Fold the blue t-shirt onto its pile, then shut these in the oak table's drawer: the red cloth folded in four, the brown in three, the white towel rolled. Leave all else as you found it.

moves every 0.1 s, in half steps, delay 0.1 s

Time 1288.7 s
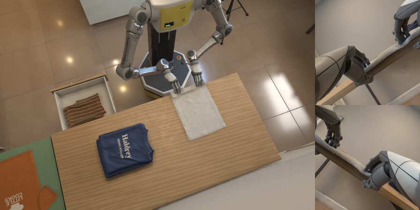C570 R541914425533564431529423443028t515529634i525573636m507573636r488573632e446865441 L579914439517564425487577563029t515471634i525426636m507426635r489427631e635881544

R500502498479500493500t500503500i500497500r500498500 L500506498479500491500t500501500i500502500m500501500r500501500
R500502500481500494500t500508498i500494499m500497499r500496500 L500504498479500491500t500495499i499505499m500502499r500503500
R500500500487500494500t500501500i500498500m500498500 L500502500484500496500t499503501i500501500m500501500
R500498500492500497500t500502501i500496500m500495500 L500498498492500499500t500499501i500504500m500504500r500504500
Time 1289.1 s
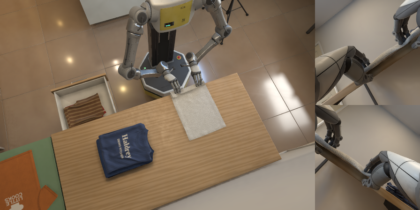C570 R541914424537549421524413457019t516535633i525570635m507571635r488569632e449868444 L579914438521549415492587548024t516468633i525429635m507428635r489430632e633882541

R500496500494500497500t499500500i500499500m500499500r500498499 L500496500494500497500t500498501i500504500
R500494500494500497500t501509498i499494499m500497499r500497499 L502496500i500505500m500504500r500504500
R500494500498500500500t500501500i500498500m500497500r500496500 Lt501495500i500506500m500505500r500506500
Rt500501501i500496500m500496500r500495500 L500496500t501495500i500506500m500505500r500506500
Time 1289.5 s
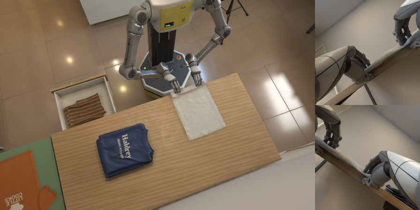C570 R541913424538545419523411461015t516536633i525568635m507568635r488566631e450869444 L580913438521545413493589545020t516467634i525431636m507431635r489433632e633882541

R500496502504500502500t500500501i501496500m500496500r500495500 L500496502502500500500t501495500i500506500m500505500r500507499
R500496502t500503501i500495500m500495500r500494500 L500496502504500502500t501495500i500507499m500506500r500507499
R498494500504500500500t501504500i500495500m500495500r500495500 L500496502504500502500t501495500i500508499m500506500r500507499
Rt501505500i500494500m500495500r500494500 L500498502504500500500t501494500i499503499m500506500r500507499
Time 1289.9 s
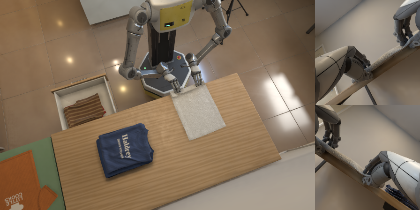C570 R541913424537547420524412459011t516537634i525564636m507564635r488560632e449868444 L580912437521547414493588546012t516463635i526435637m507435636r489439632e633882541

R500496502502500500500t501506500i500493500m499494500r500494499 L500498502t501493499m500507499r500507499
R500496502502500500500t501506499i500492499m499494499r500494499 L500498502504500500500t501497499m500508499r500508499
R500492500512500503500t501508499i499491498m500493499e495488487 L502494500511500505500t501492498i499507498m500505498r500504498
R502488500521500509500t501504499i499495499m500493499 L502488498519500508500t502484495i499511497m499506496r500505498
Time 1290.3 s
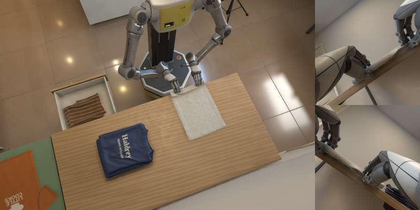C570 R541912424537549421524413458005t516539636i526560637m506560636r488555632e448867443 L580912438520549415493587549009t516462636i525435636m507438637r489442633e634882542

R500486498523500509500m500493499 L502486498523500509500t503475491i498515495m499508495
R500484498525500509500t501509498i498493498m500496498 L500486500525500509500t503473490i498515495r500505498
R500486498525500509500t502518494i498489496m499495496 L500486500525498509500t503474490m500509496r500505498e506494503
R500486498525500509500t503526491i497486495m499493496 L500484498525498509500t503474490e506494497
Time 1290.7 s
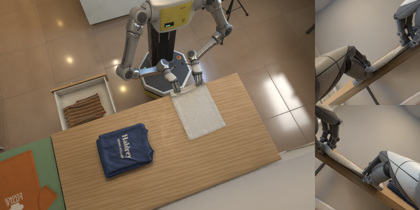C570 R541910424533564431529423443003t516538636i525558637m507556637r488552631e445863440 L580910437517564425488577563006t517461635i525440635m506438636r489444632e635881544

R500486496523500509500t503528489i496484493m499491495 L500484496525500509500t503474490
R500484496525500507500t503527490i496485494e492476481 L502484496525500509500t503474490m499509496
R500484496527500509500t503527490e493472477 L502484496525500509500t503474490
R501486494527500509500t503527490e494472479 L502486496527500509500t503474490
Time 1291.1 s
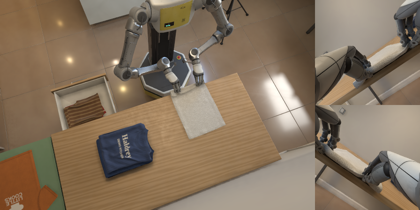C570 R542908423529578445534438429000t517540635i525557636m507557636r488552631e442858436 L580908437512578439482562576005t516461635i526441635m507439636r488447631e637880543

R503486494527500509500t503527490m499492496e496470479 L503486494529500510500t503474490
R503486494527500511500t503527490 L503486494527500509500t503474490
R503484492527500509500t503527490 L503486494527500507500t503473490
R501486494529500510500t503527489 L503486494529500510500t503473490
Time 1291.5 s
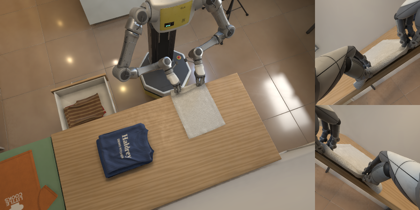C570 R542905422522590462538456418000t517541636i526557636m506557636r488552631e441852432 L580906436505590457479543587005t516462635i526441635m506439636r488448631e638879538

R503486492529500510500t503527489 L503486492529500510500t503473490
R503486492527500511500t503527489e507460473 L503486492529498510500t503473490
R503486492527500511500t503527489e508456471 L503486494529498510500t503473490
R503488492529500510500t503527489e507458473 L503486492527500509500t503473490
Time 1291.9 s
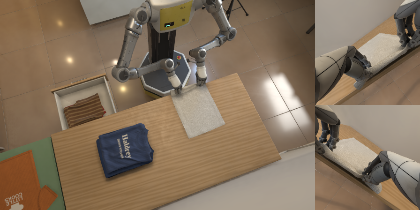C570 R542903421515597483540478411000t517541636i526557636m506557636r488552631e441844427 L581904435498597477476522595005t516462636i526442635m506440635r488448631e639877530

R503490494527500509500t503527489e507460475 L503490492527500507500t503473490
R501490492525500509500t503527489 L503492492527500507500t503473490m500508497
R501494490525500509500t503527489 L503494492525500509500t503473490
R503494490525500509500t503527489 L505494493525500509500t503473490e507480459
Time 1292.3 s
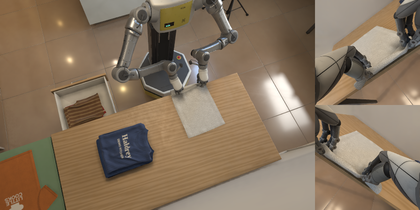C570 R543902420508600504541500409000t517541636i526556636m506557636r488552631e443836422 L581902434492600498475500597005t516462636i525442635m506440635r488448631e640874520

R503494492525500511500t503527489 L505494493525500509500t503473490
R503494492527500509500t503527489 L505494491527500509500t503473490
R503496492527500509500t503527489 L503496490527500509500t503473490
R503494490525500509500t503527489 L503494492525500507500t503473490
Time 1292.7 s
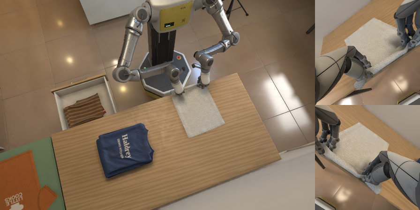C570 R543901419501597523540521411000t517540636i526556636m506557636r488552631e445829418 L582901432484597518476479595005t516462636i525442635m507440635r488448631e641870512

R503496492525500509500t503527489 L503496492525500507500t503473490
R503496492523500509500t503527489e522468484 L505496493523500509500t503473490
R500496496513500506500t503527489 L502496496513500506500t503473490
R500496500t503527489 Lt503473490
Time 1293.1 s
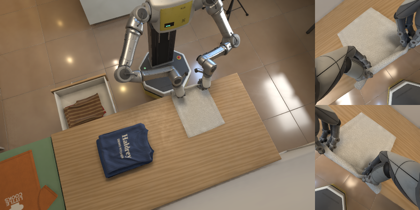C570 R544901418495591542538540417000t517540636i526556636m506556636r488552631e449822415 L582901431478591536478460589005t516462636i526442635m507440635r488448631e640867505

Rt503527489 Lt503473490
Rt503527489 Lt503473490
Rt503527489 Lt503473490
Rt503527489 Lt503473490
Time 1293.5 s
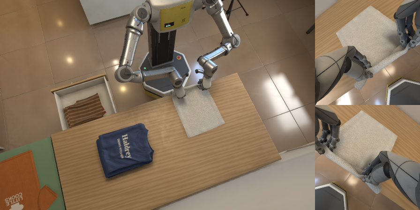C570 R544900417494590543538542417000t517540636i526556636m506556636r488552631e450821414 L582900431478590537478458588005t516462636i525442635m507440635r488448631e640866504

R500500498506500503500t503527489 L502502500506500503500t503473490
R503502492515500506500t503527489 L502506496515500506500t503473490
R504504486521500507500t503527489 L503508492521500507500t503473490
R504506482523500509500t503527489 L503510490523500507500t503473490
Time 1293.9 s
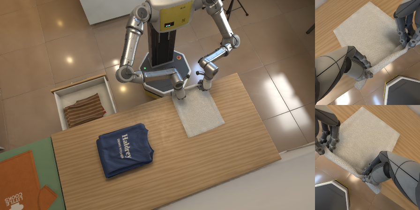C570 R544901417492586550537549421000t517540636i526556636m506556636r488552631e451820414 L582902430475586544480451585005t516462636i525442635m507440635r488448631e639866503

R506506483523500509500t503527489 L503512490525500509500t503473490
R506504487523500509500t503527489 L505512493525500509500t503473490
R506504487523500509500t503527489 L505510493521500509500t503473490e494482467
R506508487521500507500t503527489 L503508490519500506500t503473490e504470464
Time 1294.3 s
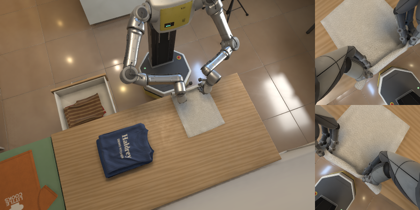C570 R545902413487575565533565432000t517540636i526556636m506556635r488552631e458819412 L583904429470574559483434574005t516462636i525442635m507440635r488448631e636864496

R504512486517500506500t503527489 L505508491519500506500t503473490e502468464
R503514488517500506500t503527489 L505506489517500506500t503473490e492478467
R503514488517500508500t503527489 L505506489517500506500t503473490
R503514488517500508500t503527489 L503508490517500506500t503473490
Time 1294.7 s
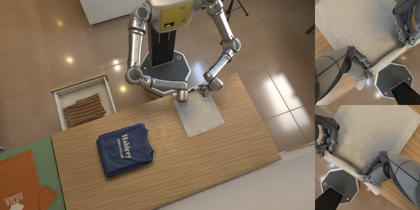C570 R546905411483563576529576442000t517540636i526556636m506556635r488552631e465820411 L584906426466563570487424563005t516462636i525442635m507440635r488448631e636858489

R503510490513500506500t503527489 L503504492513500506500t503473490e491480471
Rt503527489 Lt503473490e500482482
Rt503527489 Lt503472489
R498498504500498500500t503527489 Lt503472489
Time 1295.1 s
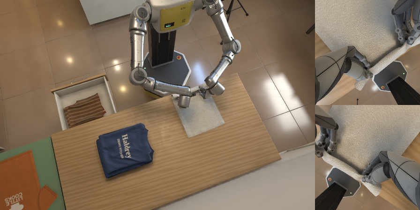C570 R547906409482557580527582449000t517540636i526555636m506556635r488552631e471823412 L584907425465556575490418557004t516462636i525442635m507441635r488448631e635855485

Rt503527489 Lt503473489
R500498502500500500500t503527489 Lt503473490
Rt503527489 L502500498t503473490
R500500500t503527489 L503500494t503473490
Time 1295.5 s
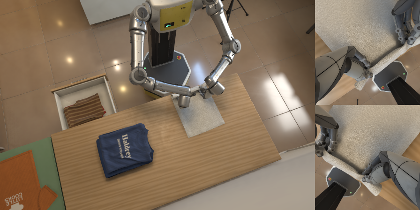C570 R547906409481556580527582449000t517540636i526555636m506556635r488552631e471823412 L584907425464556574490418557004t516462636i525442635m507441635r488448631e635855485

Rt503527489 L503500492t503473489
R500500500t503527489 L503500492t503473489
R500498500494500497500t503525490i496487495m500493497 L503498494494500497500t503474490i497509496
R498496500485500494500t502516494i498495497m500498498r500505501 L502496498485500494500t502483495i498504498m500502499r500496500
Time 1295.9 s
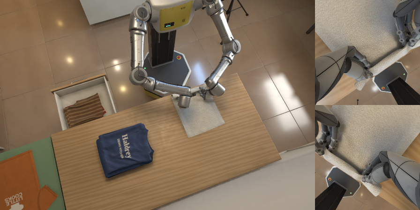C570 R547907409481557580527581449000t517540636i526555636m506556635r488552631e471823412 L585907423465557574489419557004t516462636i525442635m507441635r488448631e634855483

R498496502475500493500t500503498i499506500m501505500r500508500 L500494502477500491500t501495498i499498500m500498500r500491500
R498494504473500491500t500498499i500508500m500507500r500508500 L500494504473500491500t500500499i500496500m500496500r500489501
R499494506473500491500i499507499m500506500r500508500 L500496504473500491500i500497500
R500496504473500491500t500497500m500504500e474492501 L500496502475500491500t500500499m500498500
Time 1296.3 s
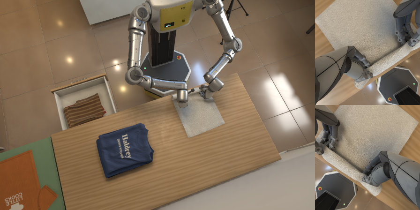C570 R547906408485571568532569435006t517539634i525562636m506562635r488560631e465821411 L585907422469572563484431571009t516463635i524437635m507437636r488439631e638856488

R498496504473500491500i500501500m500501500 L498496502475500491500t500500499i501498500m500498500r500497500
R500496504473500489500t499496499i500502500m500502500r500504500 L500496504473500491500t500502499i501497500m500497500r500497500
R498498504473500489500 L500496504471500490500r500497500
R499496506473500491500t499496499 L498496504471500490500m500499500
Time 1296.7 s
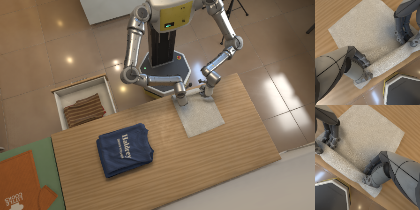C570 R547907408491585552536551422013t516536634i525565636m506565635r488565631e458820412 L585907422475585547480448583014t516464634i525434636m507434636r488435631e641859494

R499496506473500491500t500499500 L500498504473500491500i499500500
R499498506473500489500t500499500r500499500 L500498504473500491500i499501500m500501500
R498498504473500489500 L498498504473500493500t499504501i500497500m500497500r500496500
R498498504477500491500t500499500i500502500m500502500r500502500e485518510 L498498504477500493500t499506501i500495500m500495500r500495500
